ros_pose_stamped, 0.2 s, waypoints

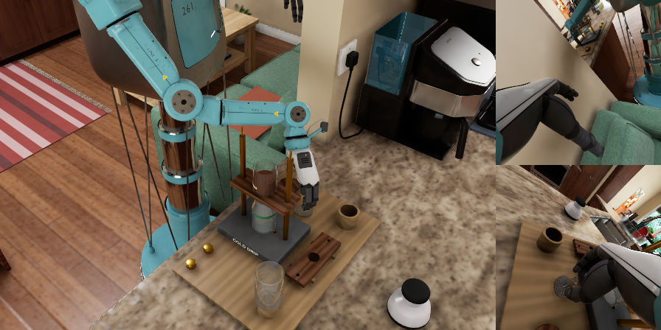R 512 -186 65, 0 0 -100, 58 -82 0, 34, tips 15 22 124, 21 71 125, 4 71 126. L 200 510 243, 0 0 -100, -64 77 0, 96, tips 15 12 123, 21 -106 124, 4 -106 125. Base. Camera 738 -1031 938, -32 68 -66, 91 42 -1
right_pose: {position: {x: 0.5121, y: -0.1864, z: 0.0648}, orientation: {x: 0.953, y: 0.304, z: 0.002, w: 0.000}}
right_gripper: {position: 0.0336}
right_thumb: {thumb_x: 0.0151, thumb_y: 0.0222, thumb_z: 0.1241}
right_index: {index_x: 0.0213, index_y: 0.0706, index_z: 0.1254}
right_middle: {middle_x: 0.0043, middle_y: 0.0708, middle_z: 0.1257}
left_pose: {position: {x: 0.2001, y: 0.5096, z: 0.2429}, orientation: {x: 0.342, y: -0.940, z: -0.001, w: 0.001}}
left_gripper: {position: 0.0960}
left_thumb: {thumb_x: 0.0152, thumb_y: 0.0120, thumb_z: 0.1231}
left_index: {index_x: 0.0212, index_y: -0.1057, index_z: 0.1242}
left_middle: {middle_x: 0.0041, middle_y: -0.1062, middle_z: 0.1253}
base: {forward: 0.0000, left: 0.0000, turn_left: 0.000}

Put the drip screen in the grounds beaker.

right_pose: {position: {x: 0.5121, y: -0.1865, z: 0.0649}, orientation: {x: 0.953, y: 0.304, z: 0.002, w: 0.000}}
right_gripper: {position: 0.0320}
right_thumb: {thumb_x: 0.0151, thumb_y: 0.0236, thumb_z: 0.1245}
right_index: {index_x: 0.0214, index_y: 0.0702, index_z: 0.1256}
right_middle: {middle_x: 0.0043, middle_y: 0.0702, middle_z: 0.1258}
left_pose: {position: {x: 0.1999, y: 0.5097, z: 0.2431}, orientation: {x: 0.342, y: -0.940, z: -0.001, w: 0.001}}
base: {forward: 0.0000, left: 0.0000, turn_left: 0.001}
